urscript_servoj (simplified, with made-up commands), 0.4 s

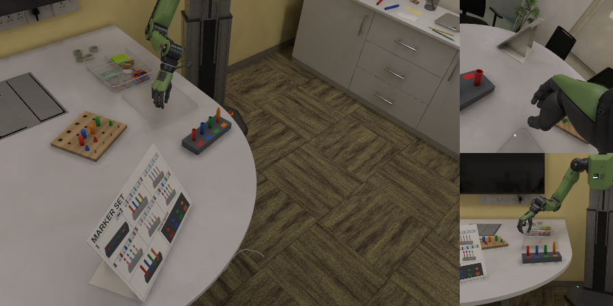R joints 8 28 101 -80 47, 515 -387 142, 5 -4 -100, 72 -69 6, 27, tips 15 26 124, 24 68 126, 7 68 125, -10 40 66. Torso joints 764. Base. Camera 1901 -669 1247, -65 29 -70, 33 94 8
servoj([0.1474, 0.4943, 1.7680, -1.4037, 0.8165])
rq_move(184)
set_thumb([0.015, 0.026, 0.124])
set_index([0.024, 0.068, 0.126])
set_middle([0.007, 0.068, 0.125])
set_ring([-0.010, 0.040, 0.066])
set_torso([0.764])
set_base([0.000, 0.000, 0.0000])

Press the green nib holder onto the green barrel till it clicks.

servoj([0.1596, 0.6496, 1.5290, -1.3818, 1.1475])
set_thumb([0.015, 0.025, 0.124])
set_index([0.024, 0.068, 0.125])
set_ring([-0.010, 0.041, 0.066])
set_base([0.000, 0.000, 0.0003])
